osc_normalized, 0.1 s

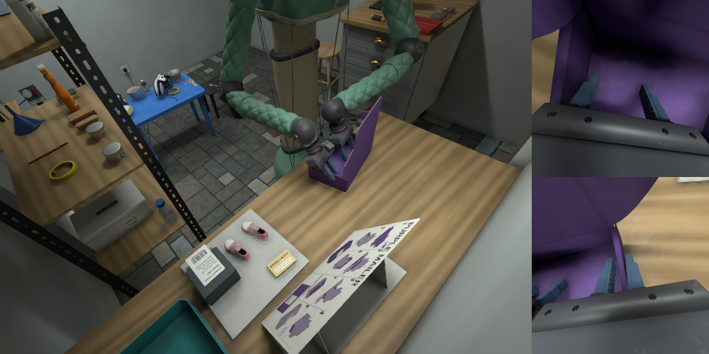R 696 -295 68, 51 30 -81, 50 -86 0, 18. L 594 -146 18, 35 21 -91, 51 -86 0, 66. Base. Camera 1234 -706 860, -63 18 -76, 41 90 -13

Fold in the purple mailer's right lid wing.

[0.021, -0.024, 0.067, 0.012, -0.016, 0.048, 0.67, 0.000, 0.000, 0.000, 0.000, 0.000, 0.000, -0.20, 0.000, 0.000, 0.000]
